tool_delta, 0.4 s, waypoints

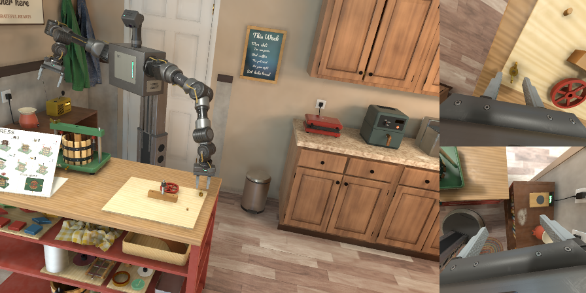R -1009 521 1990, -26 94 -22, -96 -27 -1, 110. L 16 840 1466, 0 100 -1, -100 0 -10, 44. Base. Camera 908, 5 38 92, 99 -13 0

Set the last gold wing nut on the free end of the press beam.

R500500500 L502502540501499501500 B500500500
